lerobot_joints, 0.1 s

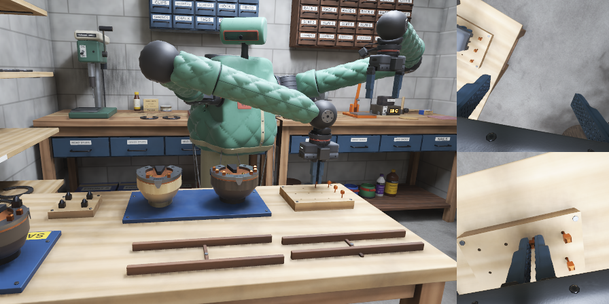R joints 105 35 -112 111 -83 73 -91, 712 -75 872, 0 0 -100, 28 96 0, 8. L joints 111 42 -92 104 -72 98 -116, 734 149 1141, 0 0 -100, 0 100 0, 110. Torso joints 570. Base. Camera 1479 -758 1198, -87 42 -24, 43 90 2
{"right_j1.pos": 105.0, "right_j2.pos": 34.7, "right_j3.pos": -112.0, "right_j4.pos": 110.7, "right_j5.pos": -83.5, "right_j6.pos": 73.2, "right_j7.pos": -91.1, "right_grip.pos": 7, "left_j1.pos": 111.4, "left_j2.pos": 41.6, "left_j3.pos": -91.9, "left_j4.pos": 104.1, "left_j5.pos": -71.8, "left_j6.pos": 97.8, "left_j7.pos": -116.5, "left_grip.pos": 100, "t1.pos": 570.4, "forward.pos": 0.0, "left.pos": 0.0, "turn_left.pos": 0.0}

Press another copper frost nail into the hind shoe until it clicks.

{"right_j1.pos": 106.1, "right_j2.pos": 35.1, "right_j3.pos": -111.0, "right_j4.pos": 111.0, "right_j5.pos": -82.2, "right_j6.pos": 74.5, "right_j7.pos": -91.4, "right_grip.pos": 0, "left_j1.pos": 111.4, "left_j2.pos": 41.6, "left_j3.pos": -91.9, "left_j4.pos": 104.1, "left_j5.pos": -71.8, "left_j6.pos": 97.8, "left_j7.pos": -116.5, "left_grip.pos": 100, "t1.pos": 570.5, "forward.pos": 0.0, "left.pos": 0.0, "turn_left.pos": 0.0}
